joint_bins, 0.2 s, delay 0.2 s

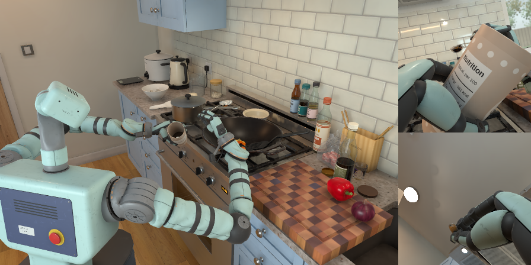R joints 27 59 2 99 0 53 52, 513 -296 271, 54 83 14, -19 -5 98, 0, tips 14 35 105, 18 44 106, 5 44 105. L joints 101 32 -78 96 14 -20 126, 493 -211 182, -4 -82 -58, -67 45 -59, 52, tips 13 -7 104, 18 -71 105, 4 -73 105. Torso joints 204. Camera -519 -593 721, 86 26 -44, 27 -96 -3

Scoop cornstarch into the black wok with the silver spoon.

125 119 132 135 144 100 135 0 128 128 128 128 128 128 128 128 128 115 123 139 134 129 110 137 119 128 128 128 128 128 128 128 128 128 128
